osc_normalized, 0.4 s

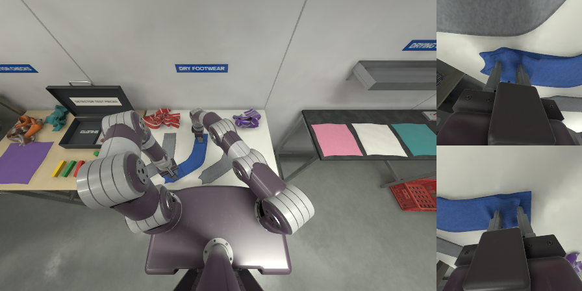R 533 115 878, 0 0 -100, 100 -4 0, 34. L 288 266 877, -1 -1 -100, 51 -86 0, 33. Base. Head 0 60. Camera 9 2 1691, 50 0 -87, 0 -100 0

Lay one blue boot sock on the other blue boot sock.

[0.017, 0.000, 0.000, 0.011, -0.010, 0.000, 0.11, -0.029, 0.047, 0.003, 0.000, 0.000, 0.000, 0.10, 0.000, 0.000, 0.000, 0.000, 0.000]
